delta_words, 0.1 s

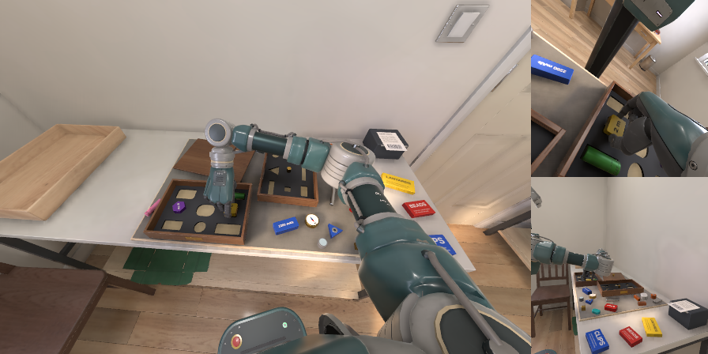R -107 469 284, 0 100 0, -8 0 -100, 19, tips 15 24 124, 16 70 125, 6 45 63, -10 43 56, -22 42 50. Base. Head -14 49. Camera 514, 0 76 66, 100 0 0

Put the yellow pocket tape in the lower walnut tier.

R down 5 near 1 close 15t502517496i502483496m500500500r500500500l500500500 B500500500 E501500
